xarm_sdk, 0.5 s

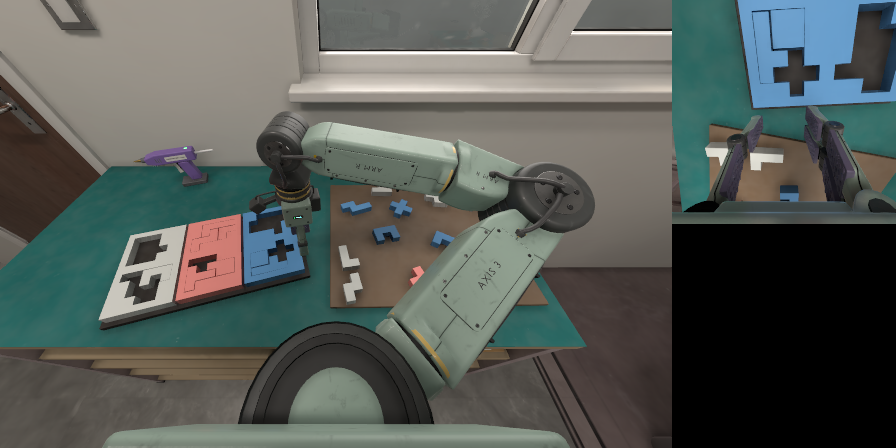R 546 81 89, 0 2 -100, 98 22 0, 54. Base. Head 0 50. Camera 233 0 517, 64 0 -77, 0 -100 0
arm.set_servo_cartesian([546.2, 80.8, 89.5, -180.0, -0.9, 102.8])
arm.set_gripper_position(379)
base.move(0.0, 0.0, 0.0)
head.move(0.0, 50.1)

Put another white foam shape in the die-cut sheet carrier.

arm.set_servo_cartesian([611.5, -50.7, 94.7, -180.0, -0.4, 96.7])
base.move(0.1, 0.2, 0.0)
head.move(0.2, 50.0)
